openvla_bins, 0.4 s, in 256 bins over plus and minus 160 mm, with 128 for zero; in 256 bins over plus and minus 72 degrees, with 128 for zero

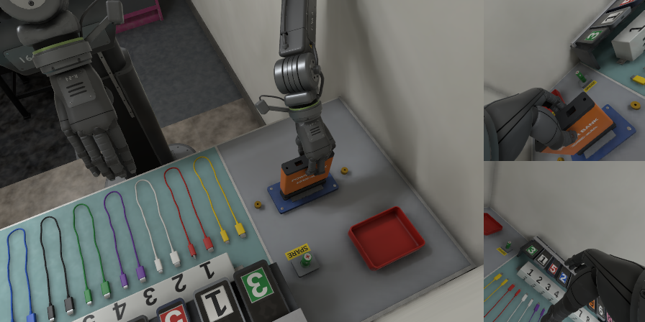R -175 -28 493, 6 52 85, 39 77 -50, 81, tips 13 -10 103, 18 89 104, 3 90 105, -11 90 102, -24 88 86. L 143 6 750, 7 51 85, -40 -77 50, 23, tips 13 -20 104, 20 -55 105, 6 -56 105, -8 -34 50, -17 -34 45. Base. Camera 774, -6 -52 -85

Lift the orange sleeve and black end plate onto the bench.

128 128 128 128 128 128 255 128 128 128 128 128 128 128 128 128 128 128 128 128 128 128 126 106 91 128 128 128 25 128 128 128 128 128 128 128 128 128 128 128 127 128 127 127 128 128 128
